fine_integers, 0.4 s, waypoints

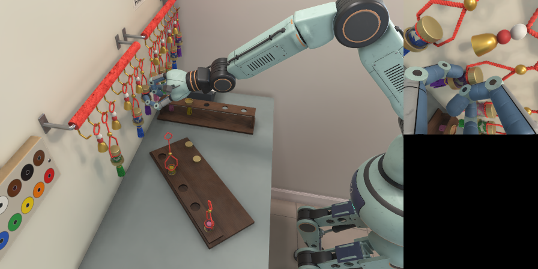R 756 2 1044, 94 8 -32, 25 -81 53, 27, tips 0 -21 137, -18 -11 95, -20 12 148. Base. Camera 418 679 1564, 16 -70 -69, -97 -23 0
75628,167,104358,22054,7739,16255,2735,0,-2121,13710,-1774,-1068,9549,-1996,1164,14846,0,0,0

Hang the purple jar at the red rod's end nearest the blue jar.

75572,154,104172,22043,7745,16259,1204,0,-2204,13643,-1778,-1073,9525,-1869,821,14628,1,-1,0
